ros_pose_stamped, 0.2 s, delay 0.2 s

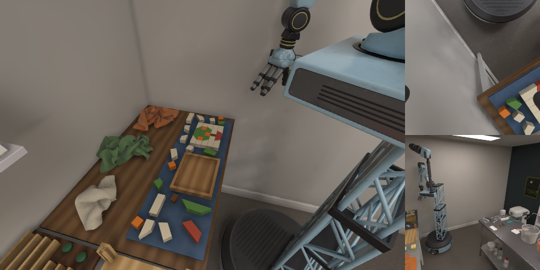R 407 -208 292, 0 0 -100, 6 100 0, 148, tips 0 -87 176, 30 124 157, 0 84 179, -30 124 157. Camera 16 605 687, 56 -51 -65, -66 -75 3
pose: {position: {x: 0.4065, y: -0.2075, z: 0.2925}, orientation: {x: -0.030, y: -1.000, z: 0.000, w: 0.000}}
gripper: {position: 0.1484}
thumb: {thumb_x: 0.0000, thumb_y: -0.0872, thumb_z: 0.1764}
index: {index_x: 0.0303, index_y: 0.1245, index_z: 0.1573}
middle: {middle_x: 0.0000, middle_y: 0.0845, middle_z: 0.1786}
ring: {ring_x: -0.0303, ring_y: 0.1245, ring_z: 0.1573}

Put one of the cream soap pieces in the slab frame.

pose: {position: {x: 0.4327, y: -0.1295, z: 0.3129}, orientation: {x: -0.303, y: -0.953, z: -0.006, w: 0.000}}
gripper: {position: 0.1193}
thumb: {thumb_x: 0.0000, thumb_y: -0.0733, thumb_z: 0.1761}
index: {index_x: 0.0303, index_y: 0.1242, index_z: 0.1577}
middle: {middle_x: 0.0000, middle_y: 0.0674, middle_z: 0.1782}
ring: {ring_x: -0.0303, ring_y: 0.1242, ring_z: 0.1577}
